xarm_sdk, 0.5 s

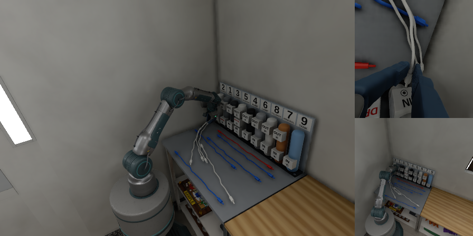R 672 289 67, 5 43 -90, 1 90 44, 12. Base. Camera -53 -887 867, 33 82 -48, 89 -43 -13
arm.set_servo_cartesian([672.4, 289.2, 66.7, 154.2, 2.4, 178.2])
arm.set_gripper_position(114)
base.move(0.0, 0.0, 0.0)

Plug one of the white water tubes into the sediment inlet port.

arm.set_servo_cartesian([688.0, 290.3, 66.0, 153.7, 3.9, 177.2])
arm.set_gripper_position(92)
base.move(-0.1, 0.0, 0.0)
